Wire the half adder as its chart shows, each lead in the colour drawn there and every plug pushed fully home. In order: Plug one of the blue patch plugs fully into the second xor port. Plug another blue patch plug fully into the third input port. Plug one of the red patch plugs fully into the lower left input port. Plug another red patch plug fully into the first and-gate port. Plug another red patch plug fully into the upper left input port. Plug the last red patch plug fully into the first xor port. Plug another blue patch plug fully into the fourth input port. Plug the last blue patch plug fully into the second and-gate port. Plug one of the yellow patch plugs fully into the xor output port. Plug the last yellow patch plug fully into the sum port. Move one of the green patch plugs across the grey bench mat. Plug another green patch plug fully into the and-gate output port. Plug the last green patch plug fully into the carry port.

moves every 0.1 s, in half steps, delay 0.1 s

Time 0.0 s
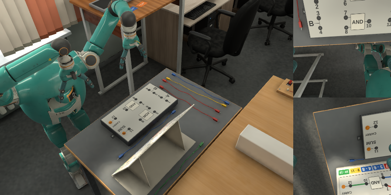C545 R412690453500600499577501564126t500425646i512574647m488574647e347652421 L473699516500600499423499437126t500575645i512426647m488426647e450659585

hold
R498492502e519524484 L498492502e519510503
R497476505498500498500e547550469 L496476503500500498500e538516505
R500466502e554550476 L500468502498500498500e533500504
R502472498e533524492 L502472500e518484501
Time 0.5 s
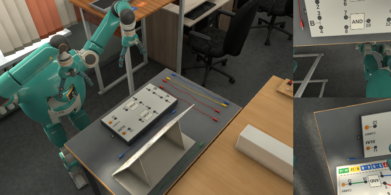C545 R411686454501600498576500564126t500425646i512574647m488574647e352657417 L472695516500600499423499437126t500575645i512426647m488426647e454661586

R502492498502500502500 L501490496502500502500e511488494
R501506496 L501504496e509500492
R502506498500500502500
hold
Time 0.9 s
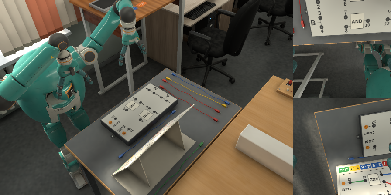C545 R411685453500600500577500564126t500425646i512574647m488574647e356660416 L472694516500600500423499436126t500575645i512426647m488426647e457659585

hold
R500498500
L500500500 E488502
E462508
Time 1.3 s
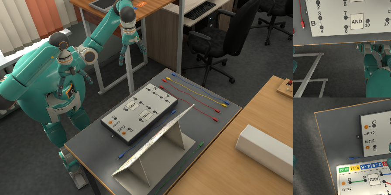C545 R412684453500600499577501564126t500425646i512574647m488574647e356660416 L472693516500600499423499437126t500575645i512426647m488426647e457659585

E428515
E400521
E386523
E391522
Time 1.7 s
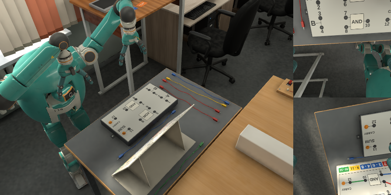C545 R412684453500600499577501564126t500425646i512574647m488574647e356660416 L473694516500600499423499437126t500575645i512426647m488426647e457659585

E413518
E447511
hold
hold
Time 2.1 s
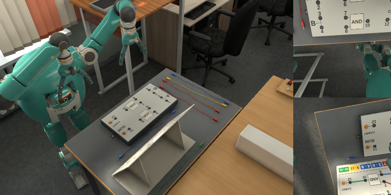C545 R412684453500600499577501564126t500425646i512574647m488574647e356660416 L473694516500600499423499437126t500575645i512426647m488426647e457659585

hold
hold
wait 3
B501504497
B502509493
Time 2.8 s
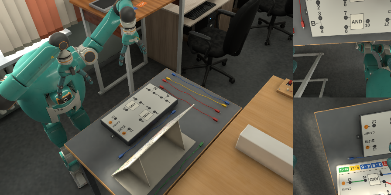C545 R412684453500600499577501564126t500425646i512574647m488574647e356660416 L473694516500600499423499437126t500575645i512426647m488426647e457659585

B504515489
B506521486
B507526482
B507530479
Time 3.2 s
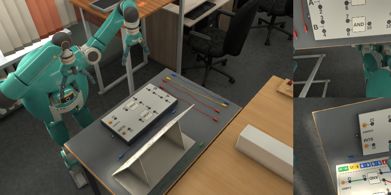C545 R415684454500600499579500562126t500425646i512574647m488574647e359660418 L478693515500600499421500439126t500575645i512426647m488426647e465659584

B508532477
B509534476
B509534476
B509533476
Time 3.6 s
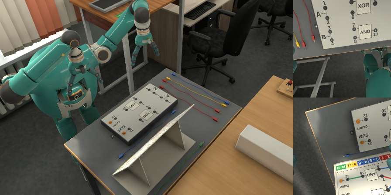C545 R423684456500600499583500556126t500425646i512574647m488574647e365660424 L490693512500600499417499445126t500575645i512426647m488426647e482659582

B509532477
B508529479
B506525482
B505521485
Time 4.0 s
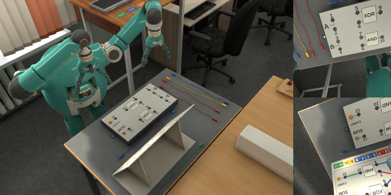C545 R433684456500600499586501550126t500425646i512574647m488574647e371660429 L503694508500600499413499451126t500575645i512426647m488426647e499659579

B504516489
B503509493
B501503497
hold
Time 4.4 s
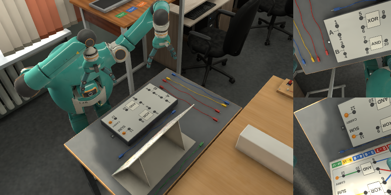C545 R437684457499600499588501547126t500425646i512574647m488574647e375660432 L510694506499600499411499454126t500575645i512426647m488426647e508659576

hold
R499500502
hold
hold
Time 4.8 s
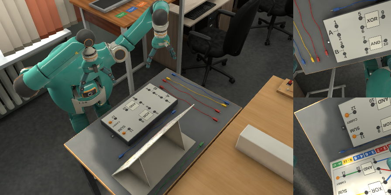C545 R436684456500600499588501547126t500425646i512574647m488574647e374660432 L509693505500600499411499454126t500575645i512426647m488426647e508659576

hold
hold
hold
R503500499499502497500
R508500497498506495500
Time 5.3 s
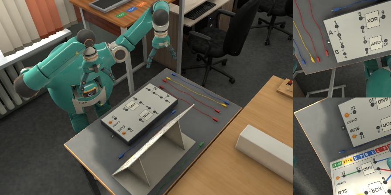C545 R436684456500600499588501547126t500425646i512574647m488574647e375660432 L509694505500600499411499454126t500575645i512426647m488426647e508659576

R511500497497510494500
R516500495494512490500e491488504
R520498492492516485500e485486503
R523498490492520480500e483486502
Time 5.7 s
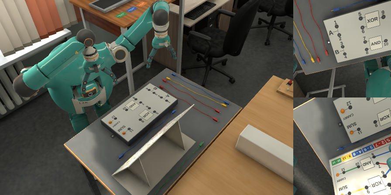C545 R439684455505600496591497541126t500425646i512574647m488574647e374659432 L509694505500600499411499454126t500575645i512426647m488426647e508660576

R530496486492522477500e483486502
R533492484489524474500e482484504
R537488481491526470500e479482505
R538486479491528466500e473482504
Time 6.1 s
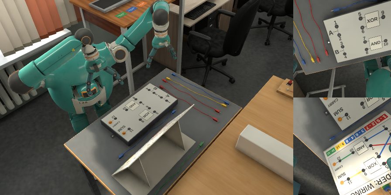C545 R446683452520597487595483526126t500425646i512574647m488574647e370656433 L509693505500600499411499454126t500575645i512426647m488426647e508659576

R539478478491526461500e469478507
R540474476493526458500e467478507
R540466476492524455500e464478508
R539458478494520452500e461476509
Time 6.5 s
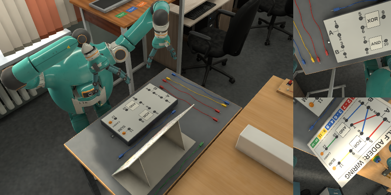C545 R455679447543587475590458508126t500425646i512574647m488574647e364651434 L509694505500600499411499454126t500575645i512426647m488426647e508660576

R536456483497516451500e460476511
R532452487499512450500e458478512
R527448492500508448500e456482511
R521444502503500447500e453482512
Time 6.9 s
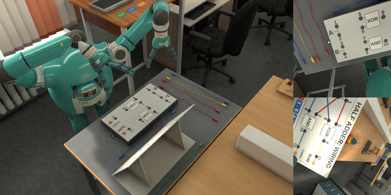C545 R464668443568565465569428499126t500425646i512574647m488574647e356646437 L509694505500600499411499454126t500575645i512426647m488426647e508660576

R516444513508494450500e450480514
R506448523511488454500e450482514
R498454533513482457500e448486513
R490462545515474463500e447490515
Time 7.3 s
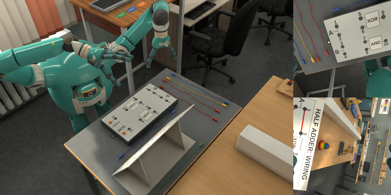C545 R468655445588537470537407496126t500425646i512574647m488574647e345642440 L509693505499600499411499454126t500575645i512426647m488426647e508659576

R483472554514468469500e449492516
R479478561510462476500e454494514
R479480566499456481500e464494513
R484486564478452486500e479496509
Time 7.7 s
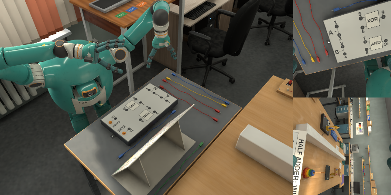C545 R465648457599516495515401493126t500425646i512574647m488574647e334640443 L509693505500600499411499454126t500575645i512426647m488426647e508659576

R493492560453450486500e499496506
R503500549432450487500e516494504
R505514537421450488500e526492502
R503538529412448492500e531494501
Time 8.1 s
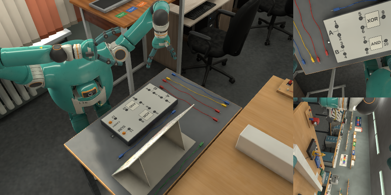C545 R463645471596510527502404527126t500425646i512574647m488574647e333639445 L509694505500600499411499454126t500575645i512426647m488426647e508659576

R499554515412450495500e534498500
R495564509415450498500e536496501
R490572506415448503500e542494502
R486578501418444506500e546496502
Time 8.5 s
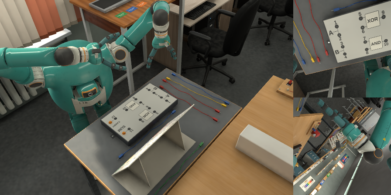C545 R463657476581532548477441577126t500425646i512574647m488574647e340638445 L509694505500600499411499454126t500575645i512426647m488426647e508660576

R485582494420442510500e553500503
R483578489424440512500e557502503
R482570482429440515500e559502504
R482564470433442519500e560504507
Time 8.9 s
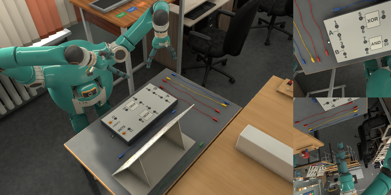C545 R459675475556568548442490581126t500425646i512574647m488574647e351638445 L509694505500600499411499454126t500575645i512426647m488426647e508660576

R482556461440446520500e558508506
R483546455446450521500e554510506
R485532451449454523500e550508508
R485526451454460523500e548510507
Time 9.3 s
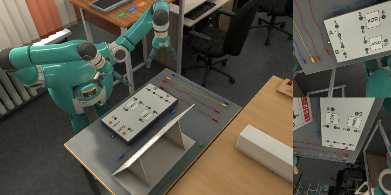C545 R454688466527592528414511549126t500425646i512574647m488574647e363639446 L509694505500600499411499454126t500575645i512426647m488426647e508659576

R487518452460466524500e544512507
R488512453465470524500e541512508
R489504456468474522500e537510508
R491502461473478522500e529510509
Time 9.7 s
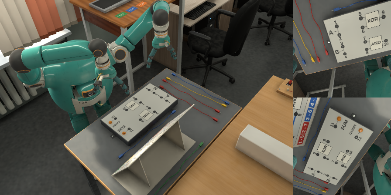C545 R451693455506600502402505520126t500425646i512574647m488574647e373642447 L509694505500600499411499454126t500575645i512426647m488426647e508659576

R492498469478482520500e528510508
R492496473482486518500e525510504
R492496476483488516500e520508504
R496496482486490513500e516508504
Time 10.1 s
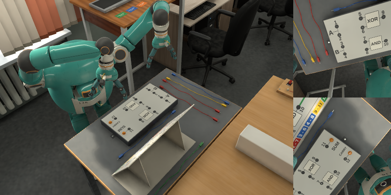C545 R449692447492598484400492506126t500425646i512574647m488574647e379644449 L509693505500600499411499454126t500575645i512426647m488426647e508659576

R498496487491494509500
R497498492495496506500
R498498495495498504500
hold
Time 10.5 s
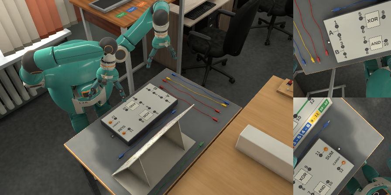C545 R448691443485596476401485501126t500425646i512574647m488574647e382645449 L509694505500600499411499454126t500575645i512426647m488426647e508659576

hold
R501510498497500501500t500504500i500496500m500496500 L499502502500496500500t500496500i500504500m500504500
R504522497495500502500t500512500i500488500m500488500 L501504503499494497500t500488500i500512500m500512500
R505530496494500503500 L503506504497492496500t500488500i500512500m500512500
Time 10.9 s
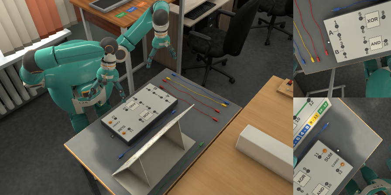C545 R448692443484595474401484501126t500426646i512573647m488573647e382645450 L509694505500600499412499453126t500574646i512427647m488427647e508660576

R506534497494500503500t500510499i500489499m500489499 L502506505497490496500t500490500i500511500m500511500e499504511
R506538497492500503500t500507500i500489500m500489500 L502508505498490495500t500493500i500511500m500511500
R505538496491500504500t500506500i500489500m500489500 L500506504498488495500t500494500i500511500m500511500e493496512
R505536494491500504500t500506500i500488500m500488500 L500506504497488496500t500495500i500511500m500511500e491494513
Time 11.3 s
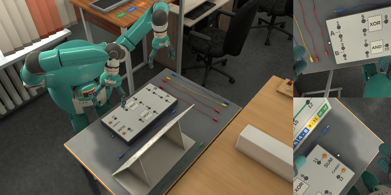C545 R449700442482593469402482502101t500439646i512558647m488558647e385647449 L510695506503600498415502447101t500561646i512442647m488442647e509661578

R507536495491500504500t500506500i500489500m500489500 L501506507497490496500t500494500i500511500m500511500e489494512
R506538497491500504500t500507500i500488500m500488500 L501508507499490497500t500493500i500511500m500511500
R506538497491500504500t500508500i500488500m500488500 L502508505499488497500t500492500i500511500m500511500e487494511
R506538497492498503500t500509500i500488500m500488500 L500508504498488495500t500491500i500512500m500512500
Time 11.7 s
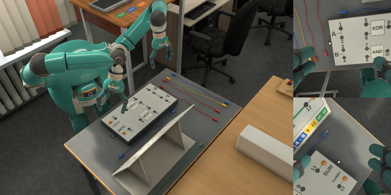C545 R450708440479590462402478504080t500447646i512544647m488544647e388650450 L510697508506600497420503440081t500553646i512455647m488455647e507660581

R505536494492500503500t500509500i500488500m500488500 L499506506498490495500t500491500i500512500m500512500
R505536494491500504500t500509500i500488500m500488500 L502504505500490496500t500491500i500512500m500512500
R507538495491500504500t500509500i500488500m500488500 L502508505500488496500t500491500i500512500m500512500
R507536495491500504500t500511500i500487500m500487500 L502508505497488496500t500489500i500513500m500513500
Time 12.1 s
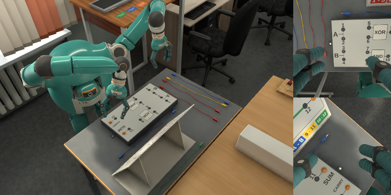C545 R451716439476587457403476505056t500457646i512530647m488530647e392653450 L510698509510599497426505433057t500543646i512469647m488469647e505659583

R505538496491500504500t500512500i500494500m500494500 L500506504497490496500t500488500i500511500m500511500
R505538496492500503500t500512500i500494500m500494500 L500508504500490496500t500487499i500506499m500506499
R506536497492500503500t500513500 L500508504500488496500t500487499i500504499m500504499
R507536495491500504500t500507500i500498500m500498500 L500506504500488496500t500496499
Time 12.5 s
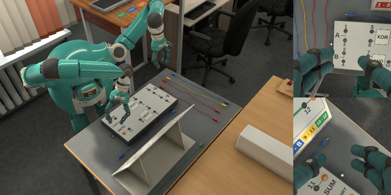C545 R452724438474583451404473507032t500471646i512520647m488520647e397657451 L510700510513599497432507427031t500529646i512482647m488482647e504659584

R507538495491500504500t500508498i500492498m500492498 L501506507500490496500t500493498i500507498m500507498
R505538494492500503500t500504500i500499500m500499500 L502508505500490496500t500497500i500501500m500501500
R505536496492500503500t500507498i500495499m500495499 L500508504498490495500t500496501e504506505
R506536497491498504500t500513496i500492497m500492497 L500506504498490495500t500497501
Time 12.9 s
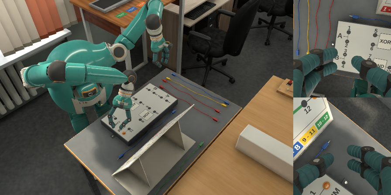C545 R454733437471579446405471509017t500480645i512514646m488514646e402662452 L510701511517599498439509422017t500521644i512486645m488486645e502658586

R507538495491498504500t500501500i500502500m500502500 L502506505499488497500t500496498i500503499m500503499
R506538497492500503500 L502508505500488496500t500487495i500510497m500510497
R506536497492500503500 L500508504500490496500t500499501i500499501m500499501
R506538497491500504500i500503501m500503501 L500506504500490496500
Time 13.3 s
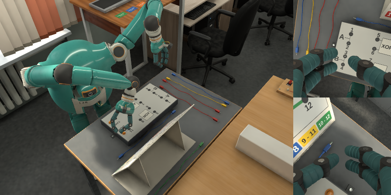C545 R455741436469574440405469510011t500485644i512513646m488513646e406667454 L511703512520598499446511417010t500515643i512488645m488488645e502658587

R507538495491500504500 L500506504500488496500t500506503
R507538495492500503500 L500508504500488496500
R506536497494500503500 L500508504500490496500
R506538497494500503500 L502506505500490496500i500499500m500499500
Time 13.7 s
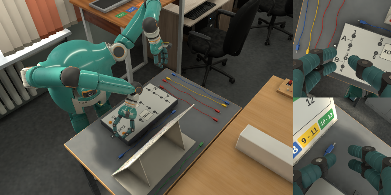C545 R457749434467569436406467513016t500483645i512516646m488516646e411674457 L511704513524597501454512412016t500517646i512484647m488484647e500656587

R506538497492500503500 L502506505502490496500
R505538498492498503500 L500508504502488496500e499498497
R507536499494498503500 L500508504500488496500e505504498
R507532499496500503500 L500506504500492496500e510508498
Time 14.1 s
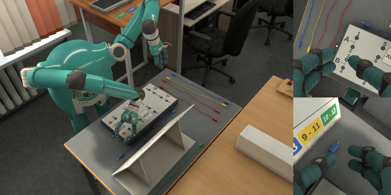C545 R458757434465565432407465514016t500483645i512516646m488516646e415681459 L511706514527596504462515409017t500518646i512484647m488484647e499655587

R505526498496500500500 L500504504499492497500
R503522499497500501500 L501504503501494498500e505504498
R502514501497500501500 L500502500501496498500
R503506499
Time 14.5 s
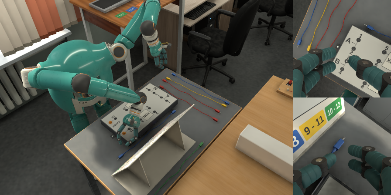C545 R459764433464562430408464515016t500483645i512516646m488516646e418687461 L511707515529596506468515407017t500518646i512483647m488483647e500656586

L500500500
hold
hold
R496504486
R493508471
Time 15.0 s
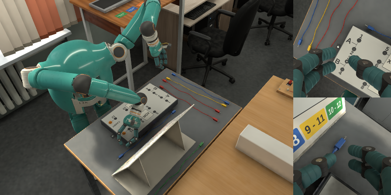C545 R459764433464562430408465516016t500483645i512516646m488516646e418688462 L511707515529596506468516406017t500518646i512483647m488483647e500656586

R491512461
R490514459
R493520467
R495526479501500503500
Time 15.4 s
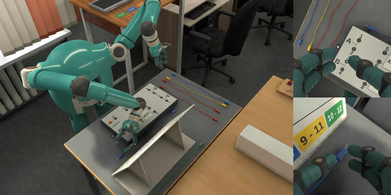C545 R458767426464562430408465516016t500483645i512516646m488516646e416690458 L511707515529596506468516406017t500518646i512483647m488483647e500656586

R496524491
R499518497
R502510501
hold
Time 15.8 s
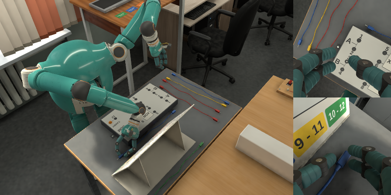C545 R457772423464561430408463516016t500483645i512516646m488516646e416694456 L511707515529596506468516406017t500518646i512483647m488483647e500656586

Rt500498501 L500500500
hold
Rt500502501i500496500m500496500
R499504502t500503501i500495500m500495500
R497506501t500503501
R497508501t500504500i500495500m500495500
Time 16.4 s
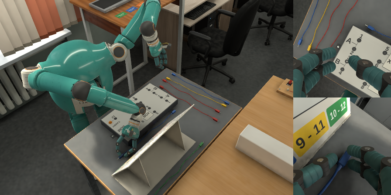C545 R457772423464561430408464516011t500485645i512514647m488514647e417694457 L511707515529596506468516406017t500518646i512483647m488483647e500656586

Rt500499500i500495500m500500499
R496508503t500499500i500495500
R496510503i500495500m500500499
Rt500504499i500497499m500496499
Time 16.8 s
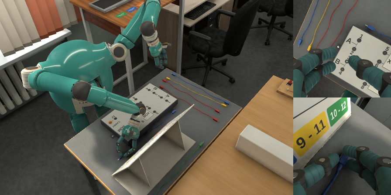C545 R457772423464561429408464516007t500487645i512508647m488513646e417694457 L511707515529596506468516406017t500518646i512483647m488483647e500656586

R496508503t500515493i500490494m500487495
Rt500525487i500483490m500479491
Rt500525485i500482490m500477489
R497504501t500523487i500487493m500476489
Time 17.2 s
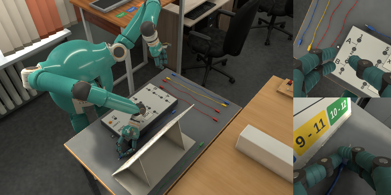C545 R457772423464561430408464516000t500492643i512500643m488512646e417694457 L511707515529596506468516406017t500518646i512483647m488483647e500656586

Rm500475488
hold
Rt500521488
R497502501
R497498501
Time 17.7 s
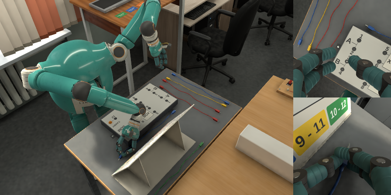C545 R457772423464561430408464516000t500493643i512498642m488513646e417694457 L511707515529596506468516406017t500518646i512483647m488483647e500656586

R497490501
R497466494t500519490i500491495m500475488e494466499
R490444485501500498500t500513494i500495498m500479491
R468442463504504497500t500507497i500499500m500484493
